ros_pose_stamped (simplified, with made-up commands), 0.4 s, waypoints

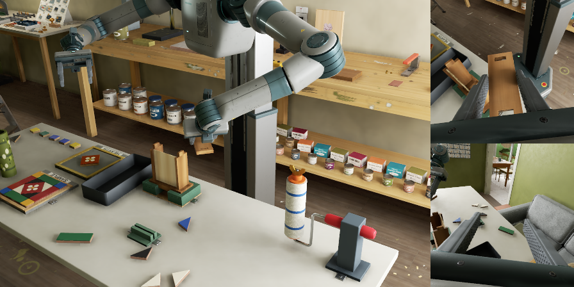R 592 -64 377, 32 90 -29, 94 -33 0, 83. L 341 329 226, -33 -69 -64, -91 42 1, 53. Base. Camera 1081 1498 880, -51 -74 -44, -82 57 -3
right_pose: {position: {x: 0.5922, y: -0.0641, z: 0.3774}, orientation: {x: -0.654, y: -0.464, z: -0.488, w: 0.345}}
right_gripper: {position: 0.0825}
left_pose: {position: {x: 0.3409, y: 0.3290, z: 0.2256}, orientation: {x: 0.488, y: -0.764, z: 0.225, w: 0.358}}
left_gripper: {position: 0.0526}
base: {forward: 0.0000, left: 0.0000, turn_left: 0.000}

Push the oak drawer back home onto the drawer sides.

right_pose: {position: {x: 0.5922, y: -0.0642, z: 0.3773}, orientation: {x: -0.654, y: -0.464, z: -0.488, w: 0.345}}
left_pose: {position: {x: 0.3867, y: 0.2613, z: 0.2299}, orientation: {x: 0.662, y: -0.619, z: 0.308, w: 0.289}}
left_gripper: {position: 0.0426}
base: {forward: 0.0001, left: -0.0001, turn_left: 0.000}
